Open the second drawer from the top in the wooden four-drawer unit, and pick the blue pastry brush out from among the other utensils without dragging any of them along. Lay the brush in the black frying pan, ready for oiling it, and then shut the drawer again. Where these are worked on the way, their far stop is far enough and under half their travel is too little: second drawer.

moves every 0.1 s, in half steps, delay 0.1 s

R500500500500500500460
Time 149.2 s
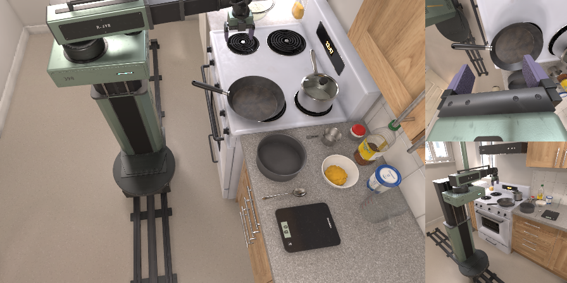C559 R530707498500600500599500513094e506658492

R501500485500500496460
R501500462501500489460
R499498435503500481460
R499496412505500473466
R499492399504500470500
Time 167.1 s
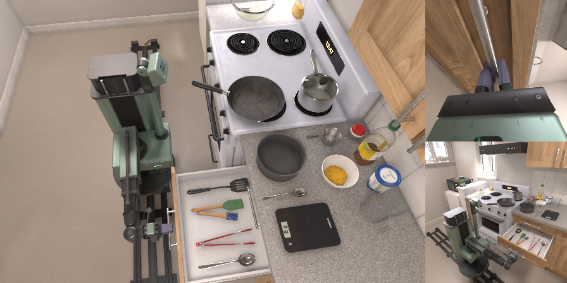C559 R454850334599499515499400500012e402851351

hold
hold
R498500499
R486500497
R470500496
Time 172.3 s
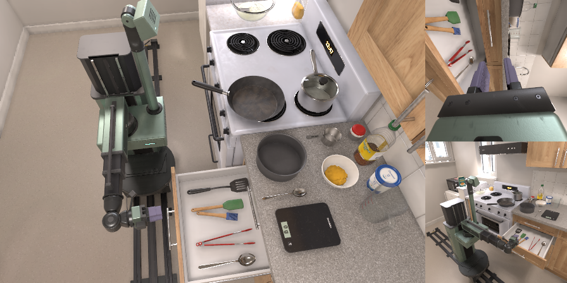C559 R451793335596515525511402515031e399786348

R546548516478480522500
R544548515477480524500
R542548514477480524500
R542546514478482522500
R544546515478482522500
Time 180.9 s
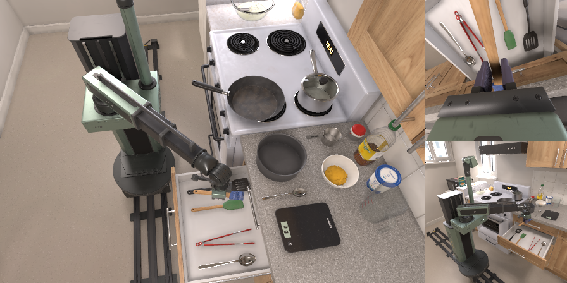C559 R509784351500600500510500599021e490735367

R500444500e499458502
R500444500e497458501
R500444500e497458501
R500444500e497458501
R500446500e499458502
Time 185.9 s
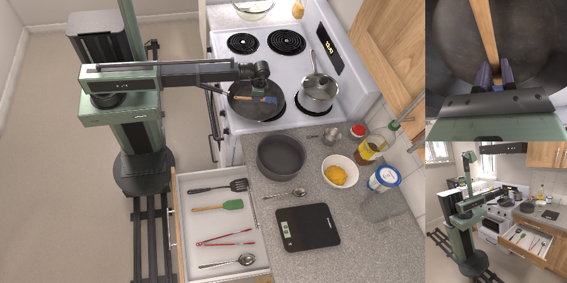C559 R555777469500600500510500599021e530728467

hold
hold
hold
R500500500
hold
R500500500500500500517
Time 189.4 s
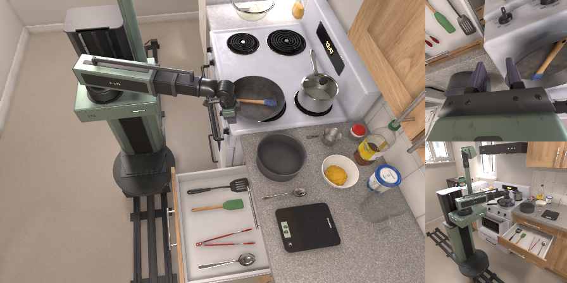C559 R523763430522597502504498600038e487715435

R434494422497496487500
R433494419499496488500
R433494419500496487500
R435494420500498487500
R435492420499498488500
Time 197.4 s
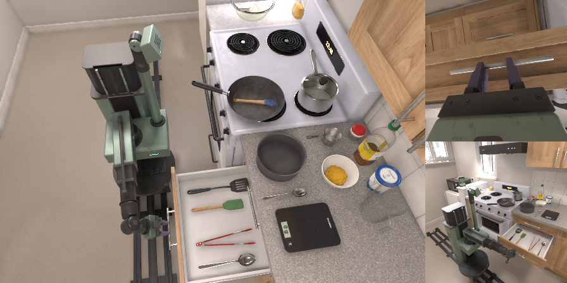C559 R449849333571570510486500599038e407815352

R503500499
hold
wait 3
R504500502
R508500502
R513500502
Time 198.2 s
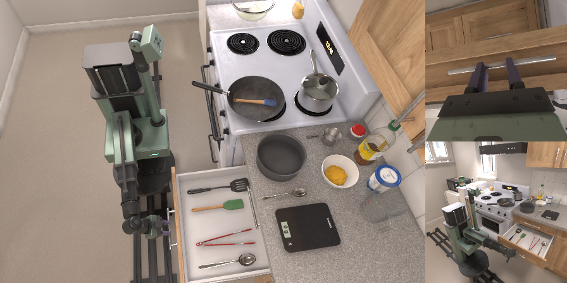C559 R449849333571570510486500599037e409815352

R516500504
R521500504
R527500505
R538500505
R544500506
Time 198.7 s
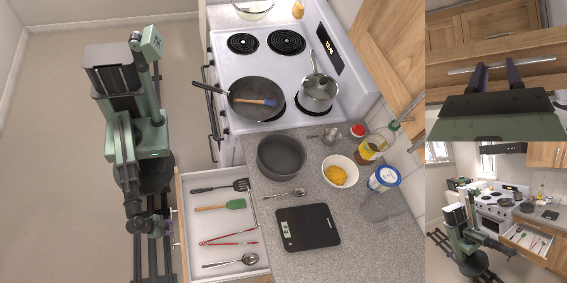C559 R454849333571570510486500599037e414815353

R552500508
R560500510
R571500511
R577500512
R581500512
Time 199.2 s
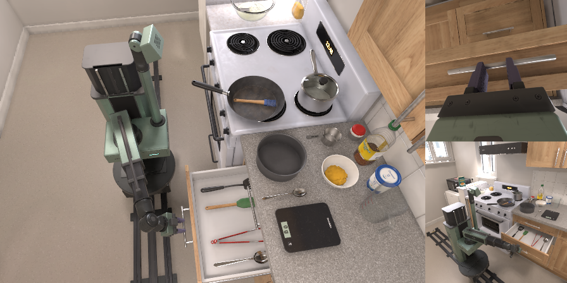C559 R471849336571570510486500599038e429815354

R581500512
R583500513
R583500513
R583500513
R583500513
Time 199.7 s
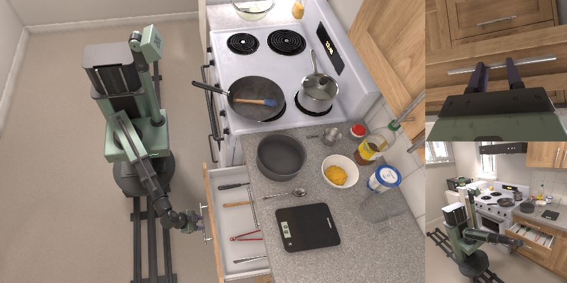C559 R492849339571570510486500599037e445815355

R583500513
R584500511
R584500511
R583500513
R581500512
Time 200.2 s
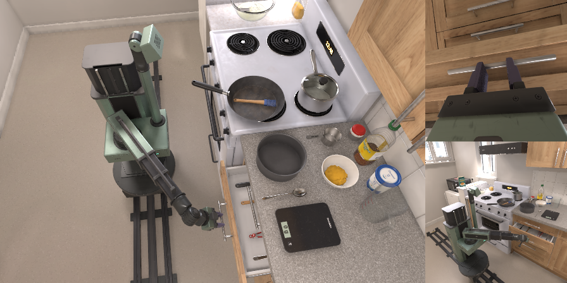C559 R515849342571570510486500599038e465815357

R578500510
R567500509
R555500507
R546500507
R538500505
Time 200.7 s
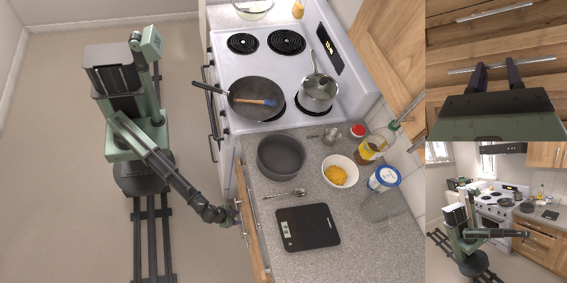C559 R535849345571570510486500599038e483815358

R530500504
R523500503
R521500502
R521500502
R519500503
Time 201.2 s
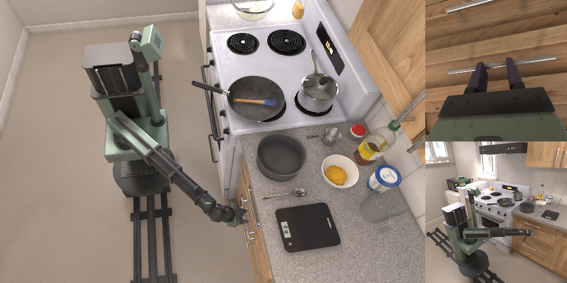C559 R543849346571570510486500599038e490815358

R516500504
R511500501
hold
hold
R479500498
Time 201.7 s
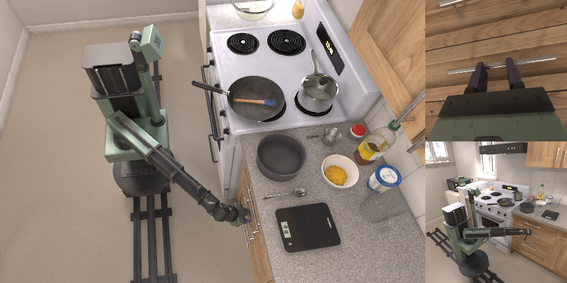C559 R546849346571570510486500599038e493815358

R452500494500500500540
R423500488500500500540
R411500486500500500540
R412500487500500500540
R423500488500500500537
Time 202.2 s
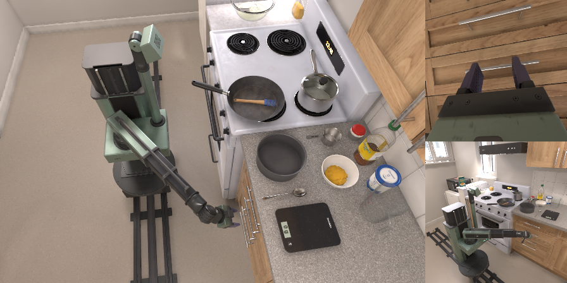C559 R528849344571570510486500599064e479815358

R439500492
R460500495
R481502497
hold
hold
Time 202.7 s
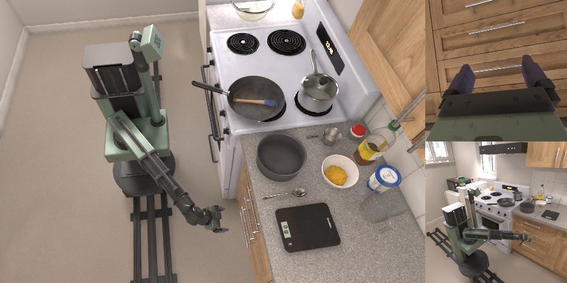C559 R516849342571570510486500599094e466815357

R500500500
hold
hold
hold
hold
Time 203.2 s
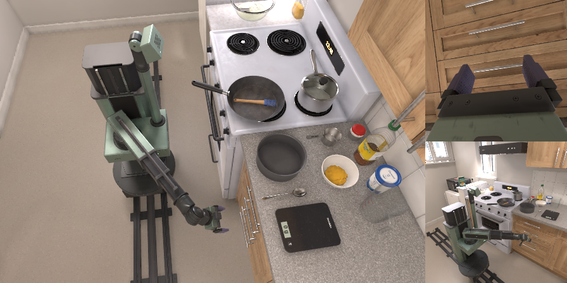C559 R516849342571570510486500599094e466815357

hold
hold
hold
hold
hold
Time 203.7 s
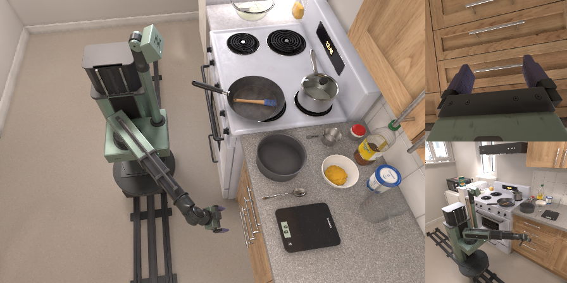C559 R516849342571570510486500599094e466815357

done
